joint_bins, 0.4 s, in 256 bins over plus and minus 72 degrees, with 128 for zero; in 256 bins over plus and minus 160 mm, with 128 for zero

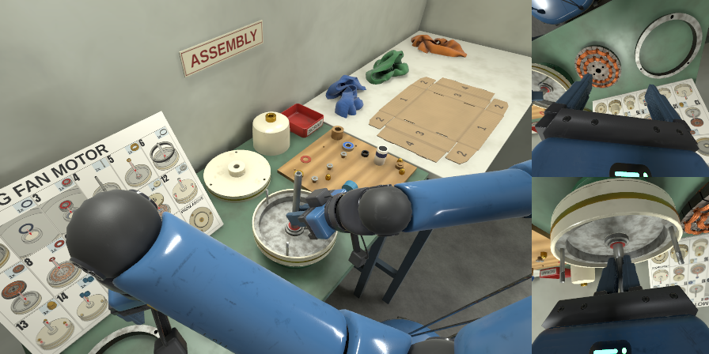R joints -52 -3 92 -40 -63 62, 446 49 97, 73 0 -69, 0 100 1, 14. L joints 23 3 112 7 -110 -50, 435 339 177, 13 -8 -99, 50 87 0, 94. Torso joints 789. Base. Camera 198 373 618, 51 -49 -71, -72 -70 -3

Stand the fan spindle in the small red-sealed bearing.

126 127 134 125 125 128 1 128 127 130 128 128 128 255 128 128 128 128
